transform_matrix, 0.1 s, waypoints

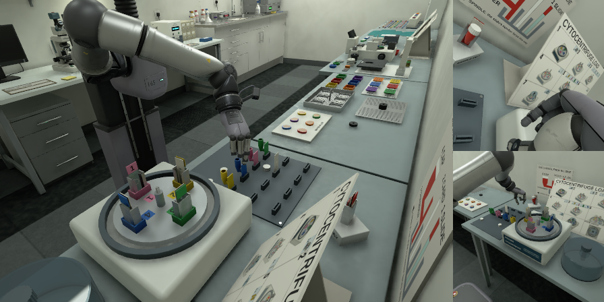R 561 -129 146, 5 -4 -100, 76 -65 6, 11, tips 13 23 104, 13 56 105, 6 37 62, -8 33 55. Base. Camera 855 -568 489, -52 67 -52, 81 59 -5
matrix: 0.651 0.758 0.052 0.561 0.759 -0.650 -0.036 -0.129 0.006 0.063 -0.998 0.146; gripper: 0.011; thumb: 0.013 0.023 0.104; index: 0.013 0.056 0.105; middle: 0.006 0.037 0.062; ring: -0.008 0.033 0.055
base: 0.000 0.000 0.000

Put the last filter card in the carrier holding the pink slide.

matrix: 0.331 0.940 0.076 0.574 0.943 -0.332 -0.007 -0.031 0.019 0.074 -0.997 0.120; gripper: 0.010; thumb: 0.012 0.022 0.105; index: 0.012 0.056 0.105; middle: 0.006 0.036 0.062; ring: -0.009 0.034 0.055
